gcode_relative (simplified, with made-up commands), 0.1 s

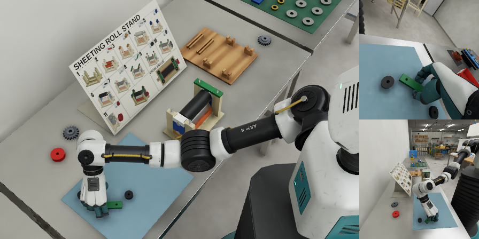R 589 -139 15, 0 0 -100, -1 100 0, 27, tips 15 27 124, 24 69 126, 6 67 125, -10 40 66, -21 40 59. Base. Camera 366 391 1233, -2 -57 -82, -100 4 0

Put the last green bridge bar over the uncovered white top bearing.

G91 G1 X0.0 Y0.0 Z0.0 A0.0 B0.0 C0.0 S18.9
M100 (index) 0.1 -1.5 0.1
M100 (middle) 0.0 -0.9 0.0
